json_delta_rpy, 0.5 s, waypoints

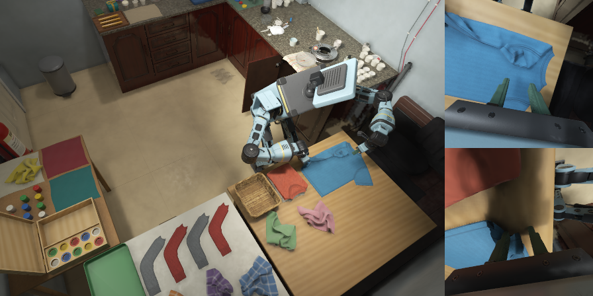R 401 -133 784, 0 32 -95, -100 0 0, 38. L 532 167 883, -26 -2 -96, -8 100 0, 40. Base. Camera 1033 -1070 2361, -50 27 -83, 44 90 3

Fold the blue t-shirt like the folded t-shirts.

{"right": {"position": {"x": 2.3, "y": 9.2, "z": -1.1}, "rotation": {"roll": -6.8, "pitch": 0.0, "yaw": -0.4}}, "left": {"position": {"x": 0.1, "y": 0.4, "z": -0.2}}, "base": {"forward": 0.1, "left": 0.0, "turn_left": 0.0}}
